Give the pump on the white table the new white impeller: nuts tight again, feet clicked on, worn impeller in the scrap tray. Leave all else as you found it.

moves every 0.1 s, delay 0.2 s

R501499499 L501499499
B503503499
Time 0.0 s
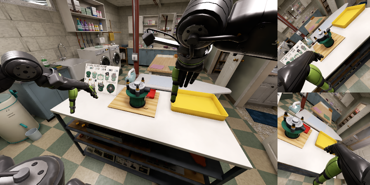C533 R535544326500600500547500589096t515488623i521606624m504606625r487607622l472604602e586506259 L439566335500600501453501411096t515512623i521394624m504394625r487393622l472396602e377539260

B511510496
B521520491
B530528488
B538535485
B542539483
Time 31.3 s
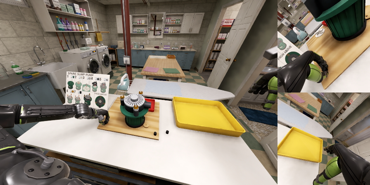C533 R618552326500600500550500587096t515488623i521606624m504606625r487607622l472604602e621528233 L441632361500600499462500407008t515465624i524444625m507441625r490457556l478458551e382548292

hold
L500500499t501489497i498505498m500506497
L500499499t500496499i499502499m500502499
Lt500501500i500499500m500499500
Lt500503500i501497500m500497500
Lt500505500i500495500m500495500
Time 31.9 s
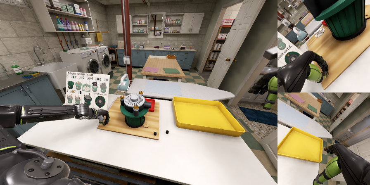C533 R618552326500600500550500587096t515488623i521606624m504606625r487607622l472604602e621528233 L441633362500600500462500407009t514466624i524443625m507440625r490457556l478458551e382548293

L500498499t500511500i501487500m500490500r500502504l500501504
L500494499t501512500i499487500m500489500r500501503l500501503
L500487499500501500500t501507500i499492500m500493500r500502506l501502506
L500475499500507500500t501500500i499499500m500499500l500501503
L501465499500514500500t500501500i500498500m500499500r500500504l500500503e498487490
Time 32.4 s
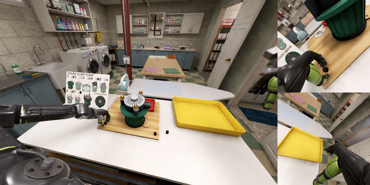C533 R618553326500600500550500587096t515488623i521606624m504606625r487607622l472604602e621528233 L441631361500600499462499407033t515478624i524430625m507429625r490458559l478459554e382548292

L503458500500520500500r500500502l500500502e498489490
L505454502500523500500r500500502l501501502e498494492
L507453502500526499500r500500502l501500501e498502496
L510451503500527499500r500500502l501500501
L515450504500528500500r500501501
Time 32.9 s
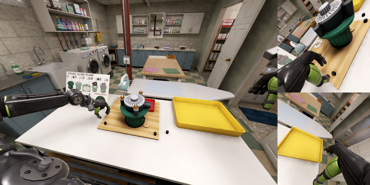C533 R618553326500600500550500587096t515488623i521606624m504606625r487607622l472604602e621528233 L442611362499600500434499425037t515479624i524427625m507427625r490459564l478461559e381542287

L519452505500528500500r500501501
L524454508500528500500
L528457509499528500500
L533464512499528500500
L538470514500527501500e555523559
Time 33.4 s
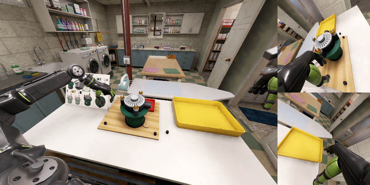C533 R618553326500600500550500587096t515488623i521606624m504606625r487607622l472604602e621528233 L452585366500600501405500468037t515479624i524427625m507427625r490460566l479461559e385554299

L540480513500525501500e555508549
L537489511500521501500e549504536
L526499506500515501500e535502523
L515504503501510500500
L506504501501505500500
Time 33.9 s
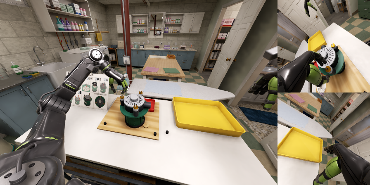C533 R618553326500600500550500587096t515488623i521606624m504606625r487607622l472604602e621528232 L470574372500600499401500511037t515479624i524427625m507427625r490460566l479461559e411565326

hold
hold
hold
hold
hold
L500503498
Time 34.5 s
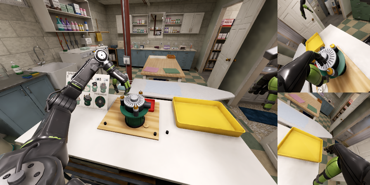C533 R618553325500600500550500587096t515488623i521606624m504606625r487607622l472604602e621528233 L474576373500600500402500520037t515479624i524427625m507427625r490460566l479461559e416566329

L500508498
L500514498
L501518499t500495500i500504500m500505500
L501515499t500489500i500510500m500512500
L500510499t500489500i500510500m500512500
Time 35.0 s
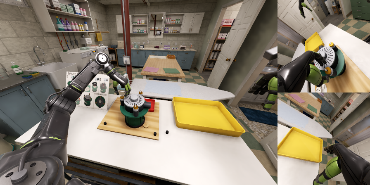C533 R618553325500600500550500587096t515488623i521606624m504606625r487607622l472604602e621528233 L474581373500600500402500520037t515479624i524427625m507427625r490460566l479461559e415568328

L500505498t500490500i500510500m500507500
Lt500503500i500503500m499500500
Lt501495499i499500500m499503499
Lt502484495i499504498m499508497r500500498l500500498
Lt503475491i498508497m500511495r500500497
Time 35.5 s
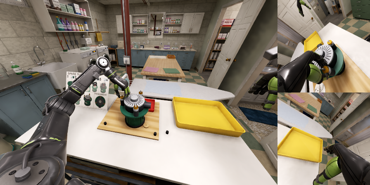C533 R618553325500600500550500587096t515488623i521606624m504606625r487607622l472604602e621528233 L474585373500600500402500520020t514473625i524438625m506437626r490460566l479461559e414570327

L500499499500498500500t503474491i499509497r500500497l501500497
L501499498500492500500t503473491i498510497m500512495r500500497
L501499498500484500500t503475491r500500497l501500498
L501499498500468500500t504474490r500500497l500500498
L501499498501453500500i499510496r500500497l500500498
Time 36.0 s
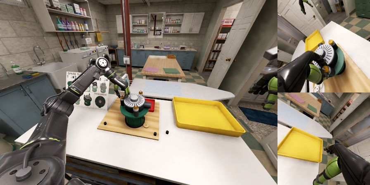C533 R618553325500600500550500587096t515488623i521606624m504606625r487607622l472604602e621528232 L474585373500600500401500512017t514471624i523438625m506439625r490460562l479461556e412570326

L500500497501447500500
L501500497501447500500r500499497l500499498
L502500497500448500500
L502500497500448500500
L502500498501447500500t505475491r499499499l500499499
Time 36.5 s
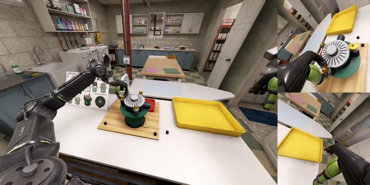C533 R618553326500600500550500587096t515488623i521606624m504606625r487607622l472604602e621528233 L474585374499600500428500430016t514470624i524438624m507439625r490460558l479460553e400567317

L502499498501446500500e526504521
L502499498501454500500
L502499498501467501500r500499499l500499499
L502499498500473501500e523495515
L502499499500474501500e516486512
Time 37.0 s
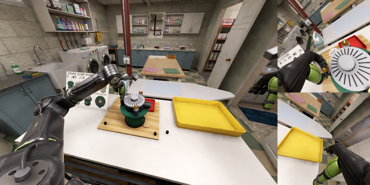C533 R618553326500600500550500587096t515488623i521606624m504606625r487607622l472604602e621528233 L474585374501600500511500401016t514470624i524438624m507439625r490459557l478459552e409568324

L502499498500474500500e512471510
Re500502501 L501499498500474500500e510460507
L500499499499474500500e510458505
L500499499499474500500e513460504
L500499499500472500500e520460504
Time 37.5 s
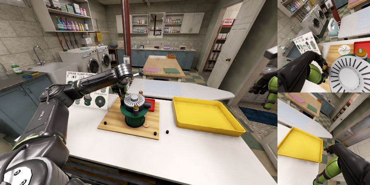C533 R618552326500600500550500587096t515488623i521606624m504606625r487607622l472604602e621528233 L474585373500600500557500418016t514469624i524437625m507438625r490458556l478458551e416557330

L500499499500463500500e529457504
L499499500500455500500e535458503
L498499500501449501500e541463502
L498498500501447501500t504480493i498509497m499510495r500499500e541471501
L498498500501459501500t501492498i499504499m500504498e531483501
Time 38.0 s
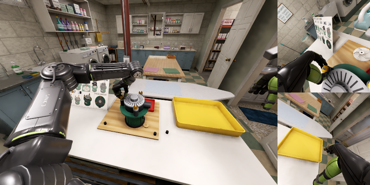C533 R618553326500600500550500587096t515488623i521606624m504606625r487607622l472604602e621528233 L474585373501600500596499472016t515470624i524438624m507439625r490458556l478458551e428535332

L498498500500475500500t500501500i500499500m500499500r500501500e518491500
L497498500500494499500t500503500i500497500m500497500r500501500
L498498499500511500500t501504500i500495500m500495500
L498499499500530500500t501505500i500493501m500491500r500502502l500500502
L499499499499546500500t501505500i500495501m500493500r500501506l501502505e476493491
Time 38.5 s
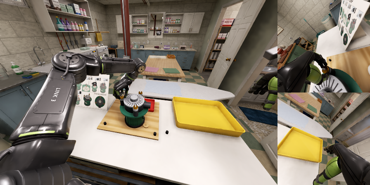C533 R618553325500600500550500587096t515488623i521606624m504606625r487607622l472604602e621528233 L474585373500600500598500518023t514474624i524436625m506436625r490458556l478458551e440526331

L499499498499553500500t500503500r500501506l500501503
L500500498500555500500t500501500l501502505
L500500498500555499500t500499500r500500502
L500500498499554499500m500501500r500500502
L501501499499554499500r500500502l500500502e453532484
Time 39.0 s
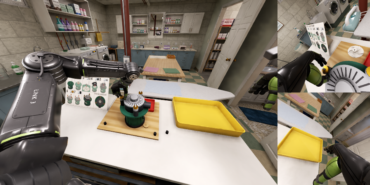C533 R618553325500600500550500587096t515488623i521606624m504606625r487607622l472604602e621528233 L474585373500600500575500434034t515478624i524430626m506429625r490460562l479460556e425524326

L501501499500554499500r500500502
L499501499500553500500r500500502
L500499499500551499500
L500499499500548499500
L500498499500545499500
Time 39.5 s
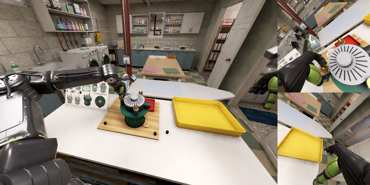C533 R618552326500600500550500587096t515488623i521606624m504606625r487607622l472604602e621528233 L474585373499600500483500401032t515477624i524430626m506430625r490460566l479461559e402539316

L501499499499544499500
L502499498499544499500
L503500496499545499500i502498500
L504500496499546499500
L502501497499548500500i502496500
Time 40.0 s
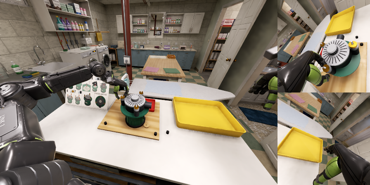C533 R619552326500600500550500587096t515488623i521606624m504606625r487607622l472604602e622528233 L474584374499600501415500448031t515477624i522433625m506430625r490460566l479461559e396546312

L500500498499543500500t500489500i500510500m500511500
L499500499499530500500
Lt500490500i499511500m500507500
L500500498499496500500t500495498i499498499m500500498r500500499
L499501498499478501500t501485494i499502497m499504496r500500497l500500498
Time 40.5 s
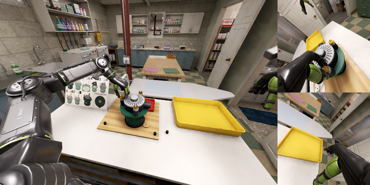C533 R618553326500600500550500587096t515488623i521606624m504606625r487607622l472604602e621528233 L474584373501600501401500516019t515471625i524437626m506437626r490460566l479461559e405545321

L499501498499462501500t502476490i498507496m499509495
L500500498500454500500i499509497m499510496r500500497l501500497
L501499498500453500500t503478492i498511497m500512495r500500497
L502499499500455500500m500512496r500500497l501499498
L502500499500456500500r500500497l500499498
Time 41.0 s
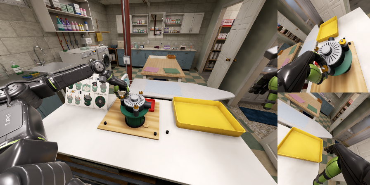C533 R618552326500600500550500587096t515488623i521606624m504606625r487607622l472604602e621528233 L474585373500600500405500468016t514468623i524436624m505436624r490460563l479461557e398547315

L501500499500456500500r500500497l500500498
L500499499500455501500l500500498e509489508
L500499499500453501500r500499498l500499498
L500499499500450501500
L499499499500447501500e535478524
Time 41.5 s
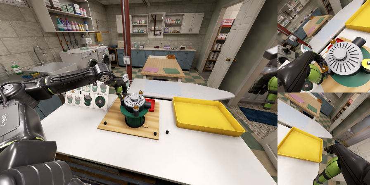C533 R618553326500600500550500587096t515488623i521606624m504606625r487607622l472604602e621528233 L474585373501600500470500405016t515468623i523436624m506437624r490460558l479460553e397546314

L499499500500445501500r499499499l500499498
L499498500500444501500e548479525
L498498499500444501500e548481521
L498498499499444501500r500498499e548479516
L498498499499445501500e547479511
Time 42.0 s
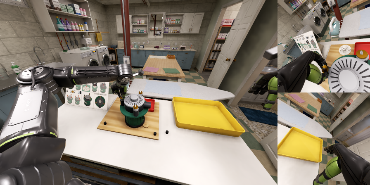C533 R618553326500600500550500587096t515488623i521606624m504606625r487607622l472604602e621528233 L474585374501600501564500424016t515469623i523436624m506438624r490459557l478458551e415535326

L497497499500444501500e545483508
L497497499500448501500t501484495i499507498m500507497e538491506
L497497499500462501500t500495499i500502500m500502500r500501500e527496504
L497497499500477500500t500501500i500498500m500499500
L498497499500489499500t501502500i500496500m500497500e509498501
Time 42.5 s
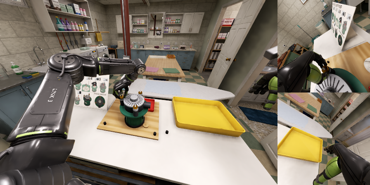C533 R618553325500600500550500587096t515488623i521606624m504606625r487607622l472604602e620528233 L474585373500600500600500505017t515469624i523437624m506438624r490457556l478458550e437526331

Lt502504499i500493500m500493499r500500501l500500501
Lt502504500i500495501m500493501r500500503l500500503
Lt501504500r500501503l500501503
Lm501498501r500502506l500502504
Lt500501500i500499500r500500504
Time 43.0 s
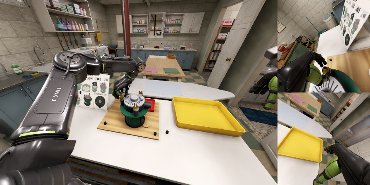C533 R618552325500600500550500587096t515488623i521606624m504606625r487607622l472604602e621528233 L474584373500600501597500526029t515475624i523431625m506432625r490458557l478458552e441525331

Lr500500504l501502504
L500500498r500500502
Lr500500502l501501503
Lr500500502
L499499499
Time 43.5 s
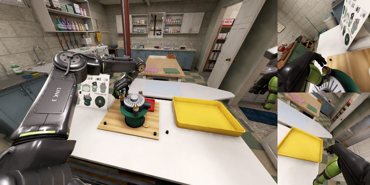C533 R618552325500600500550500587096t515488623i521606624m504606625r487607622l472604602e621528233 L474585373500600500597500525033t515477624i523429625m506430626r490459564l479461558e441525331

Lr500501501
L499499499500505500500
L499499499500512500500
L500499498500525500500
L500499498499542500500
L499499498499552500500e470494489
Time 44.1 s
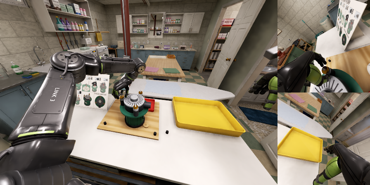C533 R618552325500600500550500587096t515488623i521606624m504606625r487607622l472604602e621528233 L474585373500600500599500517033t515477624i523429625m506430626r490460566l479461559e440525331

L499499499500554500500
L500500499500554499500
L501500498499555499500
L501501498499555500500e451530485
L500501499500555499500
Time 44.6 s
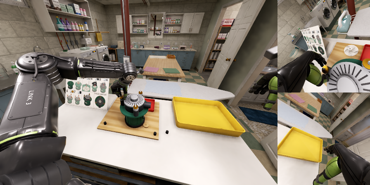C533 R618552325500600500550500587096t515488623i521606624m504606625r487607622l472604602e621528233 L474585374500600500565499424033t515477624i523429625m507430626r490460566l479461559e422525325

L499501499500553499500t499500501
L499500499500551499500
L500499499500549499500
L500499499500546499500
L500499499499544499500
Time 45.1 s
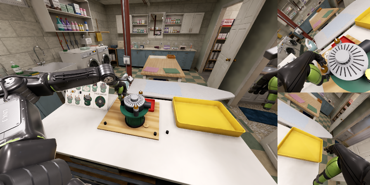C533 R618552326500600500550500587096t515488623i521606624m504606625r487607622l472604602e621528233 L474585373499600500479500402033t515478625i523429625m507430626r490460566l479461559e400541315

L502499498499544499500
L503499497499544499500
L503500496499545500500i502497501
L502500497499547500500i503497502e520502520
L501500498499546500500t500490500i501506501m500509500
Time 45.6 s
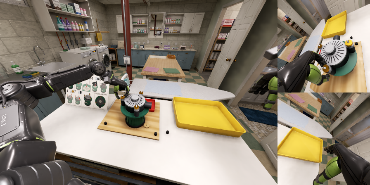C533 R619552326500600500550500587096t515488623i521606624m504606625r487607622l472604602e622528233 L474584374500600501409500459032t515477625i523431625m507430626r490460566l479461559e397546313

L500501499498534499500t500487500i500512500m500512500
L499501498498518500500t501493499i499504499m500503499
L499501498499501501500t501488496i499505498m499503498r500500498l500499498
L500501498499484501500t501481493i498507497m499507496r500500497l501500497
L500501498499467500500t501479493i498509497m499509496r500500497l501500497
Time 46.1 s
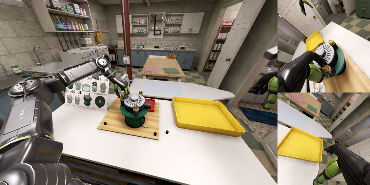C533 R618553326500600500550500587096t515488623i521606624m504606625r487607622l472604602e621528233 L474584374501600501401501516020t515471626i524436626m507437626r490460566l479461559e405546321

L501500498500455500500t502480493i498510497m500510496r500500497l501499498
L501500498500453501500r500500497l500500498e483499483
L501500499500455500500t504480493r500500497l500500498
L501500499500456500500r500500497l500500498
L501500499500456500500
